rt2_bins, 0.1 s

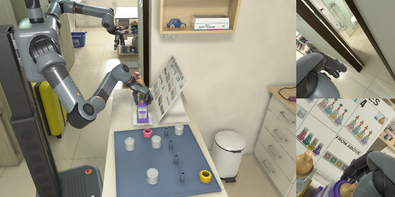R 502 -162 972, 0 0 -100, 95 -33 0, 42, tips 14 17 123, 26 75 124, 6 76 124, -14 43 56. L 518 424 1118, 0 0 -100, -64 -77 0, 96, tips 17 13 122, 29 -106 123, 6 -107 125, -18 -107 121. Camera 168 -1184 1627, 29 81 -51, 94 -34 0

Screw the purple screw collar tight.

0 128 128 128 127 129 116 183 130 128 128 128 128 128 128 128 128 128 128 128 128 128 128 128 128 128 0 128 128 128 128 128 128 128 128 128 128 128 128
